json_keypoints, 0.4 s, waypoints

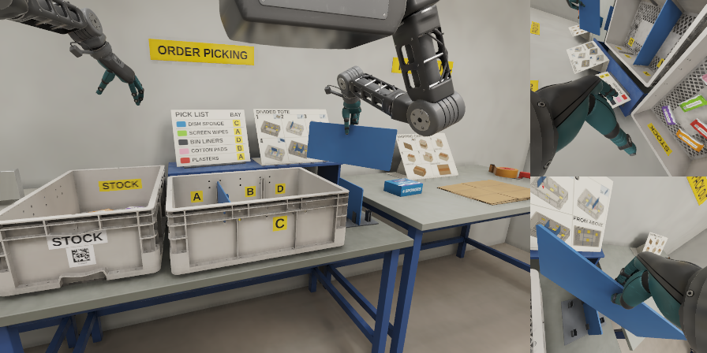R 422 -405 398, 2 -1 -100, 71 -71 2, 5, tips 15 35 124, 23 51 124, 6 59 125, -10 43 55. L 500 444 525, 58 26 -77, -8 96 26, 96, tips 15 12 123, 21 -106 124, 4 -106 125, -13 -107 122. Base. Camera -553 257 497, 92 -29 -25, -30 -95 1
{"right": {"points": [419.8, -403.4, 518.4, 412.8, -395.8, 398.2, 430.5, -413.5, 398.7], "thumb": [15.0, 34.7, 123.9], "index": [22.6, 50.9, 124.2], "middle": [5.9, 58.6, 125.2], "ring": [-10.2, 43.2, 55.3]}, "left": {"points": [429.8, 413.8, 617.5, 495.2, 500.3, 539.9, 504.2, 388.6, 509.8], "thumb": [15.0, 12.0, 123.1], "index": [21.1, -105.7, 124.2], "middle": [4.0, -106.2, 125.3], "ring": [-12.6, -106.9, 121.5]}, "base": [0.0, 0.0, 0.000]}

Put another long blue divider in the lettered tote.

{"right": {"points": [411.8, -343.1, 519.4, 405.1, -341.4, 399.1, 424.0, -347.9, 399.7], "thumb": [13.8, 46.8, 119.8], "index": [22.0, 47.2, 122.0], "middle": [5.6, 50.3, 121.4]}, "left": {"points": [429.5, 413.3, 617.1, 494.9, 499.9, 539.6, 503.9, 388.2, 509.4]}, "base": [0.0, -0.1, 0.000]}
